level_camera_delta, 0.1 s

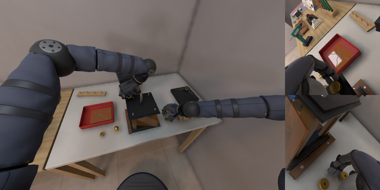R 164 549 348, 0 100 0, -46 0 89, 37, tips 14 21 124, 24 73 125, 7 72 125, -10 40 66, -21 40 60. L -79 410 399, 1 100 0, 100 -1 6, 26, tips 15 -26 125, 24 -67 126, 6 -67 125, -10 -40 66, -21 -40 60. Base. Head 0 45. Camera 589, 0 70 71, 100 0 0

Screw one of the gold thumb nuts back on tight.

R499500500500500500501t500500500i500500500m500500500r500500500l499500500 L500501501499464500490t500491498i499505499m500505499r500499500l500500500 B500500500 E500500
